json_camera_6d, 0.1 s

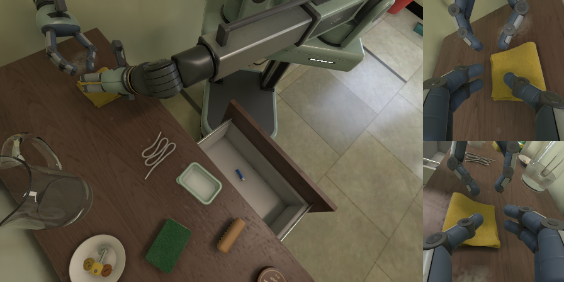R -347 -197 529, 38 91 17, -63 38 -68, 26, tips 0 -22 146, 12 21 146, -12 21 147. L -294 -152 519, -82 -13 55, 56 -29 77, 26, tips 0 22 146, 12 -21 147, -12 -21 147. Camera 759, 14 -36 -92
{"right": {"position": [-0.347, -0.197, 0.529], "rotation": [0.679, -0.149, -0.719, -0.630, 0.383, -0.675], "gripper": 0.026, "thumb": [0.000, -0.022, 0.146], "index": [0.012, 0.021, 0.146], "middle": [-0.012, 0.021, 0.147]}, "left": {"position": [-0.294, -0.152, 0.519], "rotation": [-0.058, -0.946, -0.319, 0.563, -0.295, 0.772], "gripper": 0.026, "thumb": [0.000, 0.022, 0.146], "index": [0.012, -0.021, 0.147], "middle": [-0.012, -0.021, 0.147]}}

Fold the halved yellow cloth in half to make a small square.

{"right": {"position": [-0.345, -0.196, 0.530], "rotation": [0.694, -0.093, -0.714, -0.628, 0.405, -0.664], "gripper": 0.033, "thumb": [0.000, -0.027, 0.146], "index": [0.012, 0.026, 0.146], "middle": [-0.012, 0.026, 0.147]}, "left": {"position": [-0.285, -0.148, 0.511], "rotation": [-0.058, -0.946, -0.319, 0.563, -0.295, 0.772], "gripper": 0.031, "thumb": [0.000, 0.026, 0.146], "index": [0.012, -0.025, 0.147], "middle": [-0.012, -0.025, 0.147]}}
